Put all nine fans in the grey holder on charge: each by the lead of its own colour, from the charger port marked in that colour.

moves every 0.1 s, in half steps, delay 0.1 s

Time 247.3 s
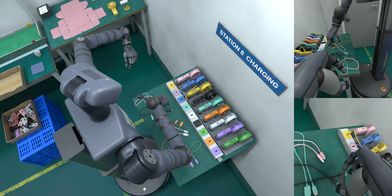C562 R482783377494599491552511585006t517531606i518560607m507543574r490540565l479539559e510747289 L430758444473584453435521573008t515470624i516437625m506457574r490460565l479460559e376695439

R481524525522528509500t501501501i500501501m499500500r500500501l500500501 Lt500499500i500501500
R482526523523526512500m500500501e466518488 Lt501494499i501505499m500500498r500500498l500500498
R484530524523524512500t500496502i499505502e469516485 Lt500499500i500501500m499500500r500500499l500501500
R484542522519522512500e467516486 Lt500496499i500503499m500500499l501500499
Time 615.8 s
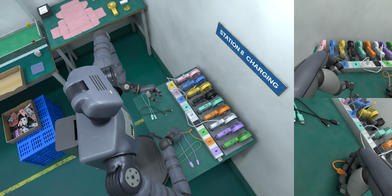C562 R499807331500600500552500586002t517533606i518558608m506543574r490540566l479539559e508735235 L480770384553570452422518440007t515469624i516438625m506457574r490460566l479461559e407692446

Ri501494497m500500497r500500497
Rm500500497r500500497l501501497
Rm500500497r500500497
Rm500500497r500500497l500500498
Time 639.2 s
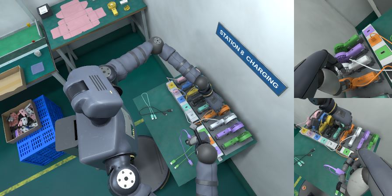C562 R518724306442580519573540556002t518534606i518557608m507545563r490543556l478542551e514694204 L561767359518598510440502580008t515469624i516437626m506457574r490460566l479461560e483693424

R483422521511486524500t500506497
R483422521511488524500
R485420520510488522500
R487420516510488522500
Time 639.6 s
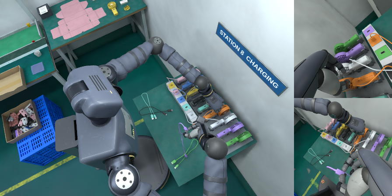C562 R514706310428567519560546566002t518534606i518557608m507545563r490543556l478542551e519690209 L561767359518598510440502580008t515469624i516437626m506457574r490460566l479461560e483693424

R487420516510488522500
R488420514511488520500t500507497
R491424511510490517500t500506497
R492430508506492516500
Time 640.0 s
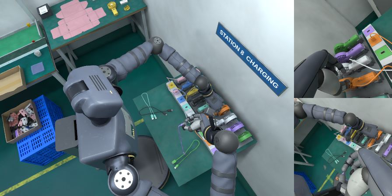C562 R511688314417554517546548574002t517534607i518557608m507545563r490543556l478542551e524688216 L561767359518598510440502580008t515469624i516437626m506457574r490460566l479461560e483693424

R496440505505494513500
R497452503505496509500
R499470502502496505500e505486504
R500488500e503490503
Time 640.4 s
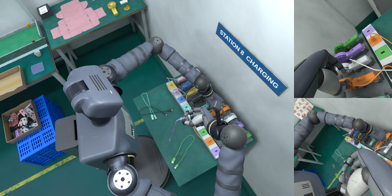C562 R510676315413546515539549578002t517534607i518557608m507545563r490543556l478542551e527685220 L561767359518598510440503580008t515469624i516437626m506457574r490460566l479461560e483693424

hold
hold
hold
hold
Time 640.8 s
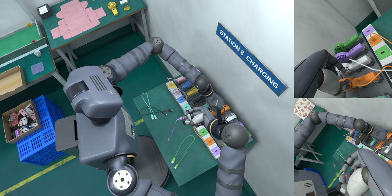C562 R510675315412546514538549578002t517534607i518557608m507545563r490543556l478542551e527683221 L561767359518598510440503580008t515469624i516437626m506457574r490460566l479461560e483693424

hold
hold
hold
hold
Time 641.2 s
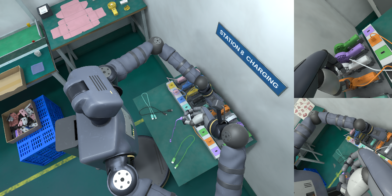C562 R510675315412546514538549578002t517534607i518557608m507545563r490543556l478542551e527683221 L561767359518598510440503580008t515469624i516437626m506457574r490460566l479461560e483693424

hold
hold
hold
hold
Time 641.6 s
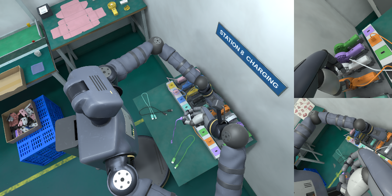C562 R510675315412546514538549578002t517534607i518557608m507545563r490543556l478542551e527683221 L561767359518598510440503580008t515469624i516437626m506457574r490460566l479461560e483693424

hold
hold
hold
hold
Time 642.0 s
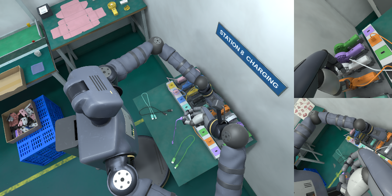C562 R510675315412546514538549578002t517534607i518557608m507545563r490543556l478542551e527683221 L561767359518598510440503580008t515469624i516437626m506457574r490460566l479461560e483693424

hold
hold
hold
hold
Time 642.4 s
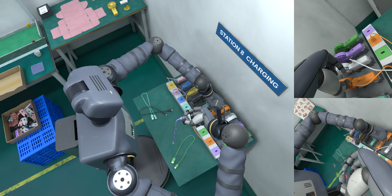C562 R510675315412546514538549578002t517534607i518557608m507545563r490543556l478542551e527683221 L561767359518598510440503580008t515469624i516437626m506457574r490460566l479461560e483693424

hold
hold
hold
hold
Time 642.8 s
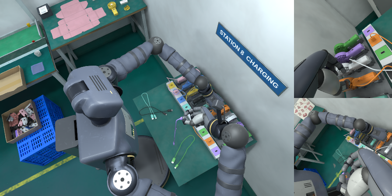C562 R510675315412546514538549578002t517534607i518557608m507545563r490543556l478542551e527683221 L561767359518598510440503580008t515469624i516437626m506457574r490460566l479461560e483693424

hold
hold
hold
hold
